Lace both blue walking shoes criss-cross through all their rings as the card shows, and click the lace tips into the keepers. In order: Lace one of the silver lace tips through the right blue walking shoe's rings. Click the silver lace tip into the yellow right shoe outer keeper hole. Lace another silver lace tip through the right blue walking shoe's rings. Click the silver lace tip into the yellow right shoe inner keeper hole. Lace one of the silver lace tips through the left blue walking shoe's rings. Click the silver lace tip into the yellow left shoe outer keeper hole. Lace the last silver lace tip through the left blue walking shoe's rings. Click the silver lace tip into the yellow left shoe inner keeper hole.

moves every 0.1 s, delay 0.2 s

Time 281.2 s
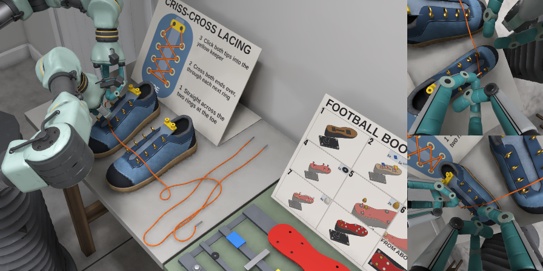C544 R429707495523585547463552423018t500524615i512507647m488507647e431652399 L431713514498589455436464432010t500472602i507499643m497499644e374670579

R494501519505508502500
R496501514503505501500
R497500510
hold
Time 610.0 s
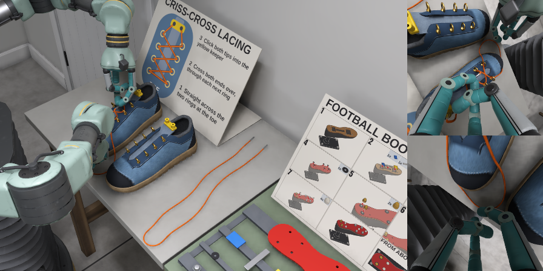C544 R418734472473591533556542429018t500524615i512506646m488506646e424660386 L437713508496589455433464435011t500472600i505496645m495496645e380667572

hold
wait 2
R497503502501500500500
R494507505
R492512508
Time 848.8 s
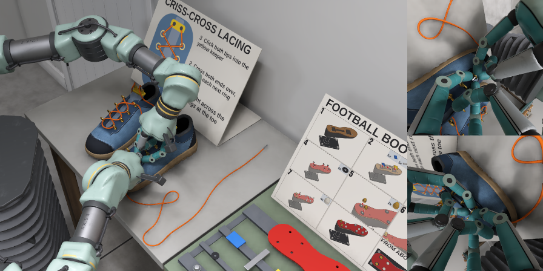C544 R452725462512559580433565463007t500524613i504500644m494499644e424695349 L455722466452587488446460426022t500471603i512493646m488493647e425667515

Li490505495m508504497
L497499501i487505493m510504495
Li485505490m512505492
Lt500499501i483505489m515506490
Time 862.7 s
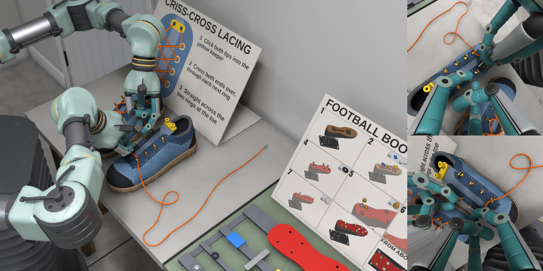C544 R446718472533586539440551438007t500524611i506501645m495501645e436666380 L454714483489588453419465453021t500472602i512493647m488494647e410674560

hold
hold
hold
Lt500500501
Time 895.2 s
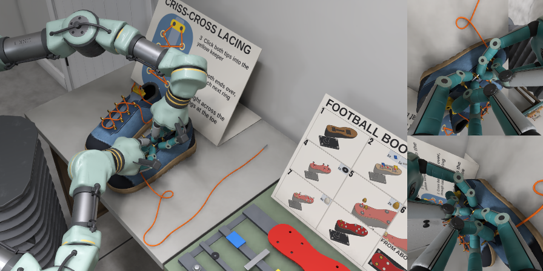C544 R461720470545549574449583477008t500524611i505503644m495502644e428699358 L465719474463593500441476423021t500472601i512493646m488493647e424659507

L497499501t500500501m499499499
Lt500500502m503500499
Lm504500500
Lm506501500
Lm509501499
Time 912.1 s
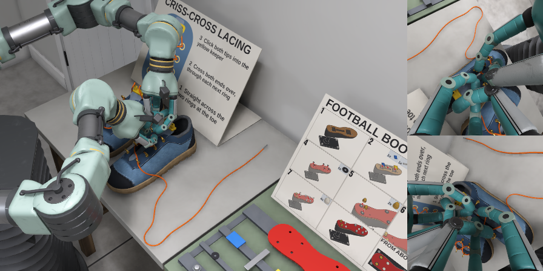C544 R462711475544579542442561446018t500524615i512507646m488507647e436664381 L465712479489589456425464445010t500472600i506498644m495498644e415664548

hold
Ri494497497m507497497
Ri491497495m509497495
Ri489497493m512496493
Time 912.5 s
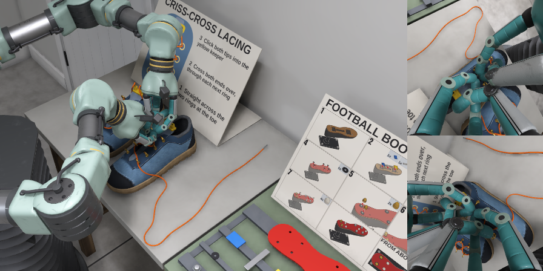C544 R462711475544579542442561446008t500524615i506502645m494502645e436664381 L465712479489589456425464445010t500472600i506498644m495498644e415664548

Rt500500497i486496491m514495491
Rt500500496i484497490m516495489
Ri482497489m517496489
hold
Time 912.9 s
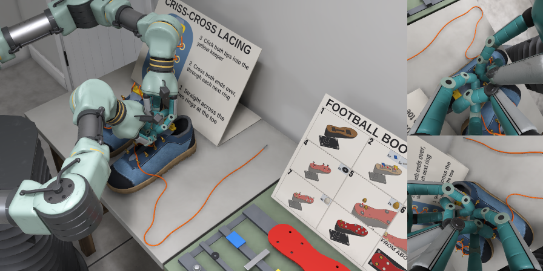C544 R462711475544579542442561446008t500524614i506501644m495501644e436664381 L465712479489589456425464445010t500472600i506498644m495498644e415664548

hold
hold
Lt500500499i507496501m492496501
Li509495501m491495501
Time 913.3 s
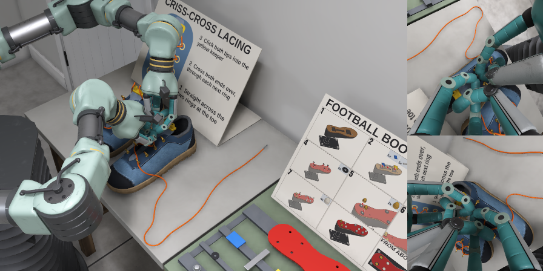C544 R462711475544579542442561446008t500524611i506501644m495501644e436664381 L465711479489589456425464445010t500472600i506498644m495498644e415664548

Li508496500m492495500
Lt500500501i508496502m493496502
Li501499502m499499502
Lt500500502i499500502
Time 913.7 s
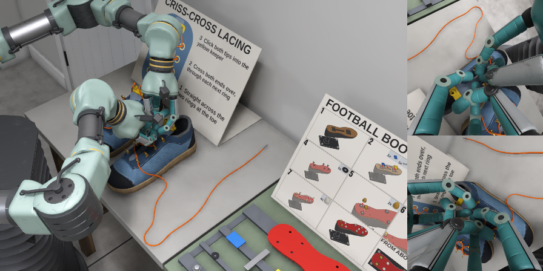C544 R462711475544579542442561446007t500524611i506501644m495501644e436664381 L465712479489589456425464445021t500472599i513494644m488494644e415664548

Lt500499502i497501501m502501501
hold
hold
Li499500500
hold
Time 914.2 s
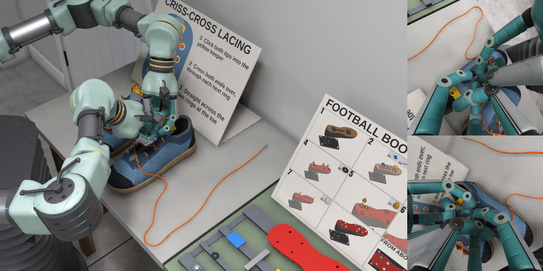C544 R462711475544579542442561446008t500524611i506501644m495501644e436664381 L465712479489589456425464445022t500472602i513493647m487493647e415664548

hold
hold
Lt500500499
L500497501
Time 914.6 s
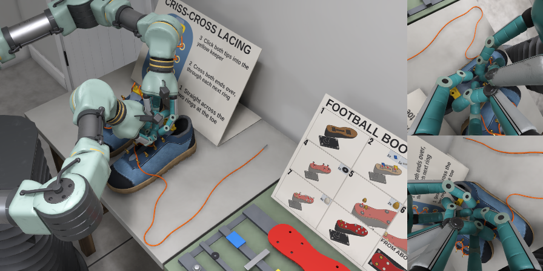C544 R462711475544579542442561446007t500524611i506501644m495501644e436664381 L465712479489589456425464445022t500471602i512494647m488493647e415664548

L501495502t500501500
R498499501499500501500 L501492506t500500501
R496499502498499502500 L501491512499502499500t500500501
R493500505496497504500 L498493519498503498500
R488502510493495508500 L495496525498504497500
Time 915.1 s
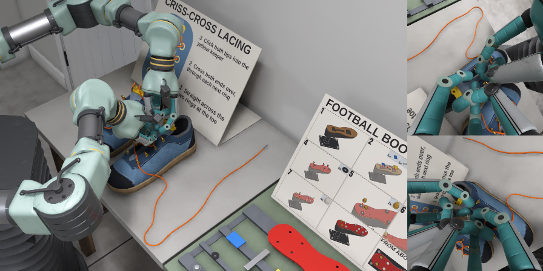C544 R462711475544579542442561446008t500524611i506501644m495501644e436664381 L466711480489589456425464445021t500472602i512494647m488493647e415664548

R485503513491495510500 L492499526498505496500t500500499
R484505515492495509500 L492500524498505496500t500501498
R487505512494496506500 L494500518
R492505509 L496499510499502499500
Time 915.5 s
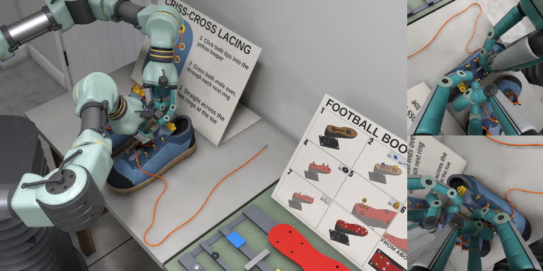C544 R459713478536585538440553440008t500524611i506501644m495501644e436662386 L465709487490588454422465449021t500472602i512494647m488493647e412664553

R496503505499499502500 L498499503
Lt500499501
R498500500 Lt500499502
hold
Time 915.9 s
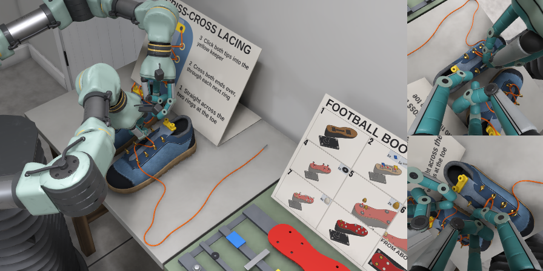C544 R456714482530589535439546435007t500524611i506501644m495501644e437661391 L464709492491588453419466452021t500472600i512494647m488493647e410664557

hold
R499499500498499496500 L499500500497502502500
R499500500495497493500 L501501500494504504500t500500499
R498500501491495488500 L502503501491506506500t500501498
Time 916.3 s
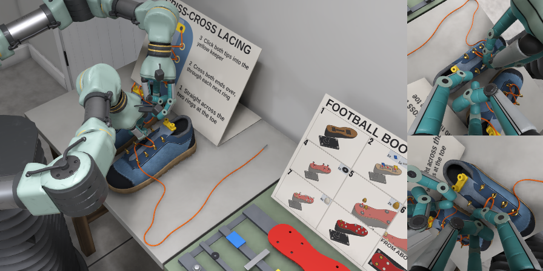C544 R456715482530589535439546435008t500524611i506501644m495501644e437662391 L464710492490588453419466452021t500472602i512494647m488493647e410665557

R498501501489494486500 L502503501490507506500
R498501501489494485500 L501502501492505505500
R499502501490494486500
R500502501493496490500 Lt500499501
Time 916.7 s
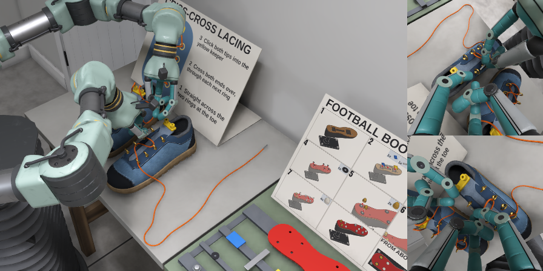C544 R456715482538588529447546429007t500524611i506501644m495501644e436658395 L464711492483583447419457460021t500472601i512494647m488493647e412667556

R501502501 Lt500499502
hold
hold
R499500499
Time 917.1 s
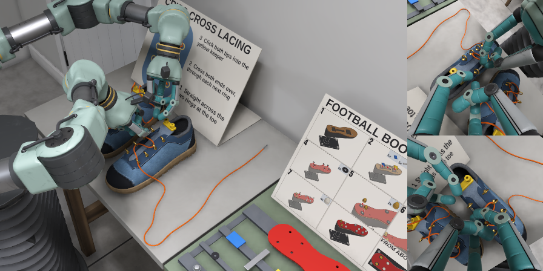C544 R456716483547585523457545422007t500524611i506501644m495501644e435654400 L464711492479580444419454463021t500472601i512494647m488493647e413669555

Lt500500499
Lt500501498
hold
R500499499500499500500
R501499500500498501500
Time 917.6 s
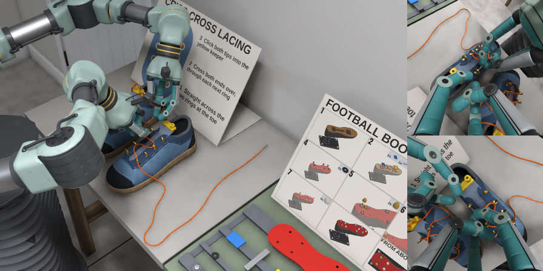C544 R456717483547585523457545422007t500524611i506501644m495501644e435654401 L465711492479580444419454463021t500471602i512494647m488493647e413669555

R502499501501498500500 Lt500499501
R502499502502499499500 Lt500499502
R502499502505501497500
R501500501508503494500
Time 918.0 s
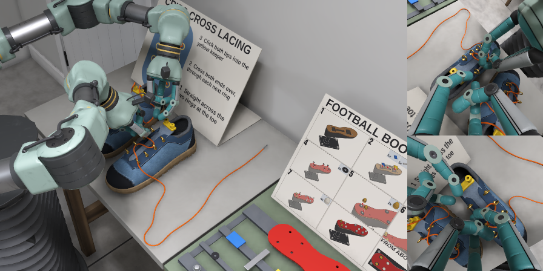C544 R457717483547585524458545421007t500524611i506501644m495501644e435654400 L465711492479580444419454463021t500472600i512494647m488493647e413669555

R500501501511506491500
R499502501513508489500 Lt500501499
R498501501514508489500 Lt500501498
R498500501513507490500
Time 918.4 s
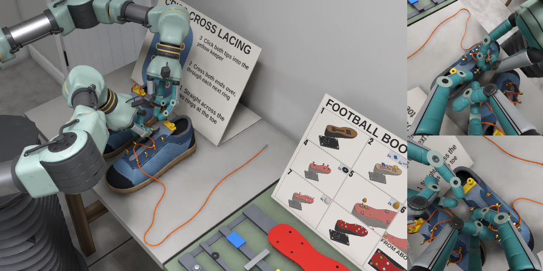C544 R458717484552581529459553426007t500524611i506501644m495501644e436656399 L465711492479580444419454463021t500471602i512494647m488493647e413669555

R498499500509505493500
R498499500505503496500
Lt500499501
Lt500499502
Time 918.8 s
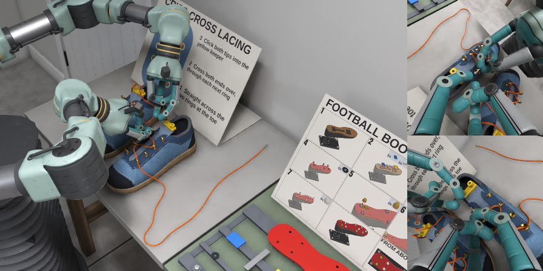C544 R458717485562570534460566437007t500524611i506501644m495501644e437659399 L465711492479580444419454463021t500472600i512494647m488493647e413669555

hold
hold
L496502497
R500499500 L494505496t500501499
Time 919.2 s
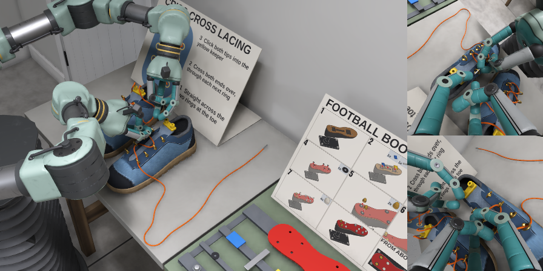C544 R458717485565568535460569440007t500524611i506501644m495501644e437659399 L465711492479580444419454463021t500471602i512494647m488493647e413669555

L492508494t500501498
L491510493
L493510493
L495509493
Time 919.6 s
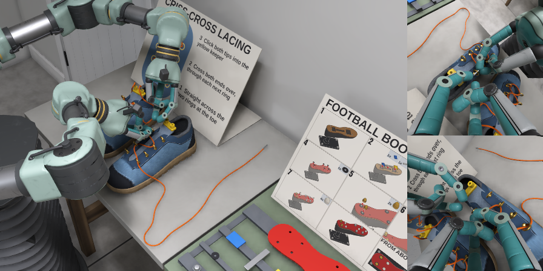C544 R458718485565568535460569440007t500524611i506501644m495501644e437659399 L463712491479580444419454463021t500472601i512494647m488493647e412670556

L497506494t500499501
L497504495t500499502
L498502497
hold
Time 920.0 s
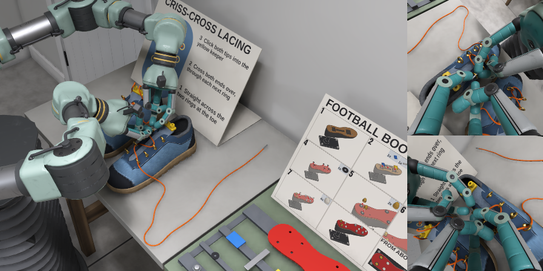C544 R458718485565568535460569440007t500524611i506501644m495501644e437660399 L462716490479580444419454463021t500472600i512494647m488493647e412672557

hold
L499499499t500501499
L499499499501500500500t500501498
hold
hold
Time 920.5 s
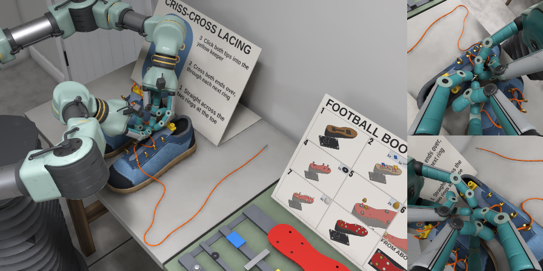C544 R458718485565568535460569440007t500524611i506501644m495501644e437660399 L462717489479580444419454463021t500472602i512494647m488493647e412673557

hold
L499499499t500499501
Lt500499502
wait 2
Li490505496m510505496
Lt500501498
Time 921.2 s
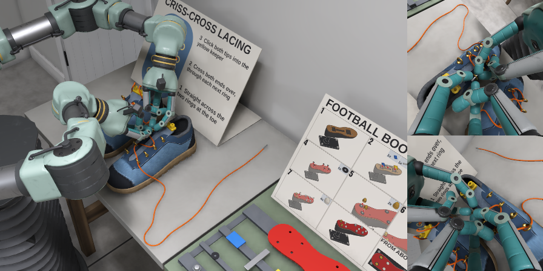C544 R458718485565568535460569440007t500524611i506501644m495501644e437660399 L462717489479581445419454463021t500472602i512494647m488493647e412672556

hold
Li492504496m510505495
Li488506494m514507492
Li486507491m515507490
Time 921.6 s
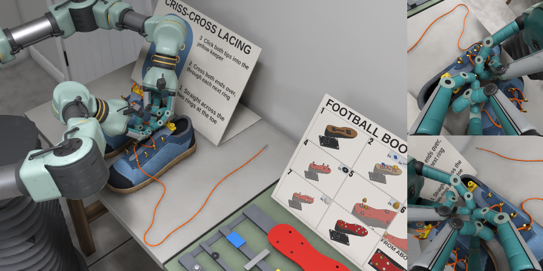C544 R458718485565568535460569440007t500524611i506501644m495501644e437660399 L462717489479581445419454463013t500472601i507497645m492496646e412672556

Lt500499501i484506490m516506489
Lt500499502i483505489m517505489
Li482504489m518503489
Li482502489m519502489
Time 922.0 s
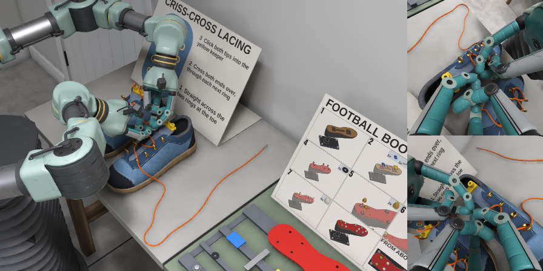C544 R458718485564568535460569439007t500524611i506501644m495501644e437659399 L462717489480581445419454463010t500472601i505499644m494499644e412672556

Lt500501498i481501488m519501488
Li481500488m520499488
Li480500488m521499488
hold
Rt500500502i509505502m491505502
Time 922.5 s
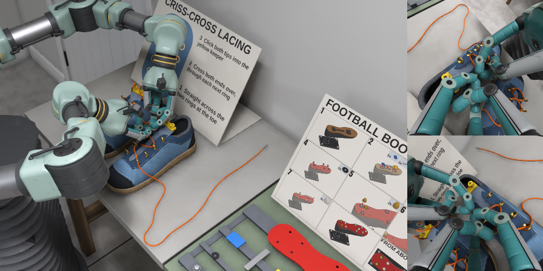C544 R458718485565568535460569439007t500524611i506501644m495501644e437660399 L462717489480581445419454463010t500472601i505498644m494498645e412672556

Rt500500499i508505500m492505500
Ri508504500
Ri506503501m494504501
Ri501502502m499502502
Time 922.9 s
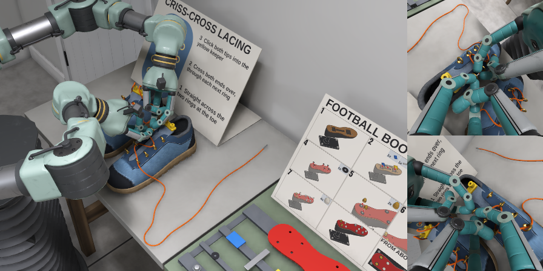C544 R458718485565568535460569440016t500524611i511505644m489504644e437660399 L462717489479581445419454463011t500472600i505496645m495496645e412672556

Rt500500501i499501502m501501502
R499498499 Li496505496m505507496
Rt500500502 Lt500500499i494508494m507510494
Rt500500502 Li492509492m509512492
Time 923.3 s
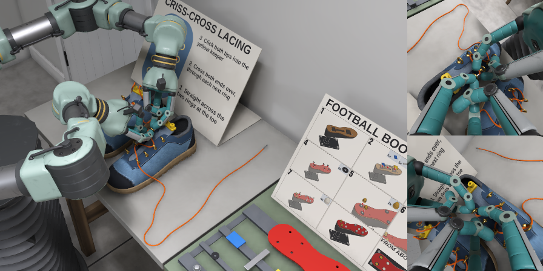C544 R458718485565568535460569440020t500524611i513507646m487507646e437660399 L462717489479581445419454463011t500473600i505496645m495495645e412672556

Rt500500502i499500500m501500500 Li489507491m512511490
Rt500500502 Lt500500501i486504491m514507490
Rt500500502 Li483499491m516503490
Ri500501501
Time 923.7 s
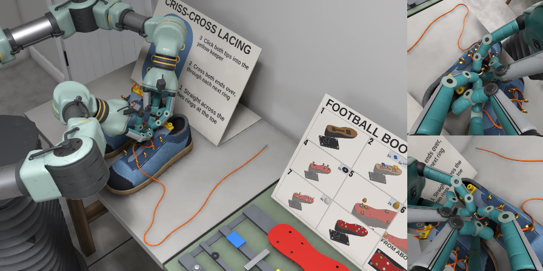C544 R458717485565568535460569440018t500524613i512506646m488507646e437659399 L462717489479581445419454463011t500472599i506503643m495503643e412673556

hold
hold
R496497497 L499498499500500499500
R492494494i501502500 L499498499502500497500
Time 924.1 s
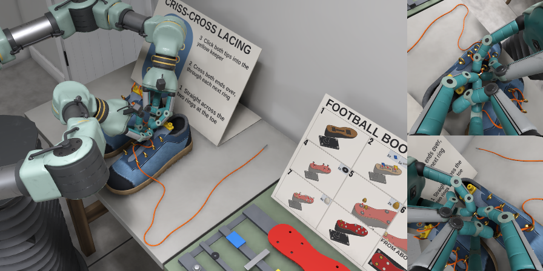C544 R458717485565568535460569440018t500524615i511506647m488507646e437659399 L462717489479581445419454463010t500473601i506502643m495502644e412672556

R485489490 L499497500505499493500
R481487487i501500500 L499496500509498488500
R478489484i500499500 L498495500511497484500
R479493482499498501500 L498495500513497482500
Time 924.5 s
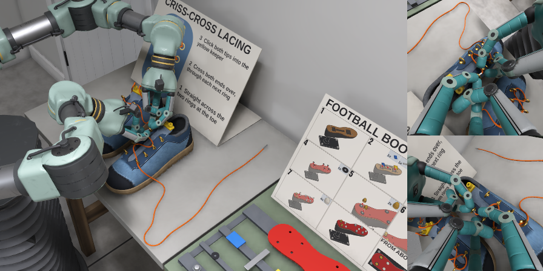C544 R455716483564568535460569440019t500524615i512508647m488507646e436658398 L462717489483583447418459461010t500472600i505502643m495502644e412672557

R485495483497492502500 L497495499513497481500
R494495484495487504500 L497495499513497481500
R500494485494482505500 L497494498513497481500
R502493485493480506500 L497494498513497481500
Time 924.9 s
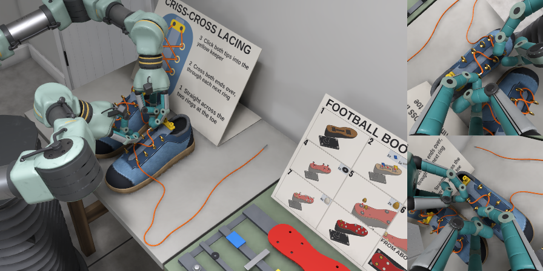C544 R450714479563569536461568438018t500524615i512507647m488507646e435655394 L462717490500591458413479455010t500472600i505502643m495501644e409667560

R503492486493479506500 L497493498513497482500
R503492487493479507500 L497493499513497482500
R504491487493479507500 L496492501510495484500
R504492487493479507500 L495493502507494487500
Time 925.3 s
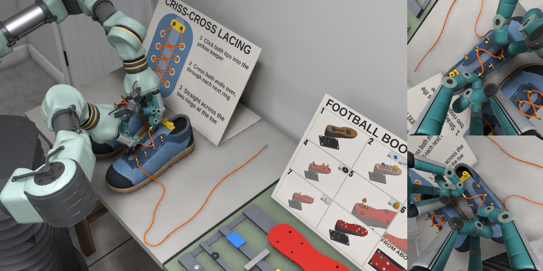C544 R450712474548576543474559424018t500524615i512507647m488507646e434656382 L462715490524594474414509450010t500473601i505502643m495502644e406662562

R503491488493479506500e494498481 L494494505504491490500
R503492488493479506500e494495486 L494496507502490493500
R503492488493479506500e496497491 L493497509500489495500
R504492488493479506500e498499494 L494497509499489496500
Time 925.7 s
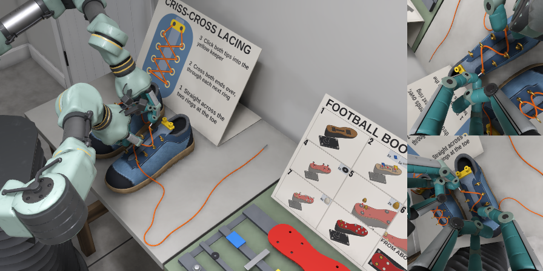C544 R451710470533582546486552416018t500524615i512507647m488507646e432656373 L462713491538591483419524446009t500472600i505501643m495502643e404657562

R504492489493479506500e499499498 L494494507499491498500
R503492489493479507500 L495490504499493499500
R503492488493478507500 L497486502500494500500
R503492489493478507500 L498482501501495501500
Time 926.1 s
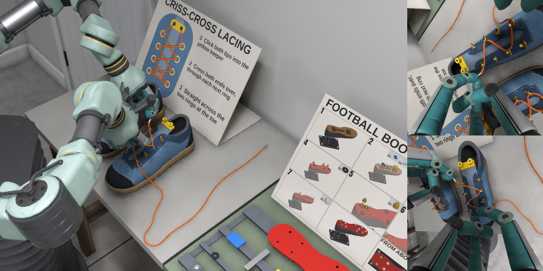C544 R452708466514589544506544410018t500524615i512507647m488507646e430654371 L460712494545589488428528436009t500473601i505501643m495502643e402656564

R503493489493478506500 L500480502504493503500
R503493490493479506500 L502478503505491504500
R502493490494481505500 L502482504505492504500
R501494492495485504500 L502486503504494503500
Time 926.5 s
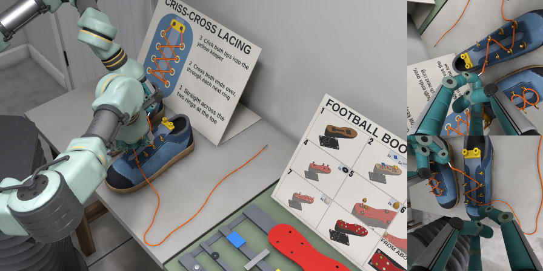C544 R453706462497592538525538411018t500524615i512507647m488507646e430653373 L460707495544589493433528432009t500472600i505501643m495502643e402652562

R500496495497490503500
hold
L499498500
hold
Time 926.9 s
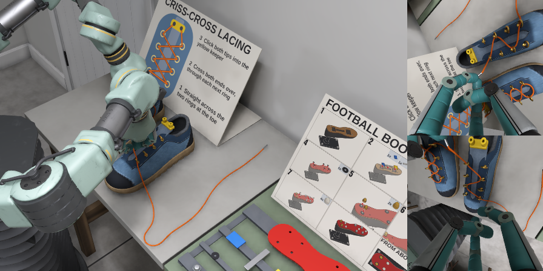C544 R453704459486594532538535414018t500524615i512507647m488507646e431652377 L460703496541591500436529428009t500472600i505501643m495502643e403647558

hold
hold
hold
hold
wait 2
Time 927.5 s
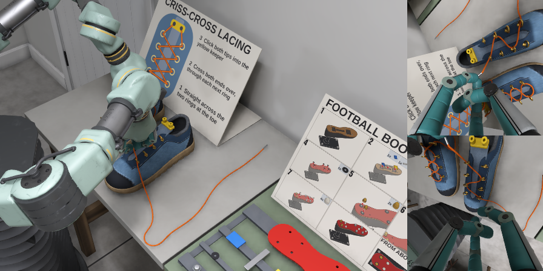C544 R453704459486594532538535414018t500524615i512507647m488507646e431652377 L460703496541591500436529428009t500472600i505501643m495502643e403647558

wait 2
L499498500500499500500
L500495501502497501500
L501491502503495502500
L503484504506491503500
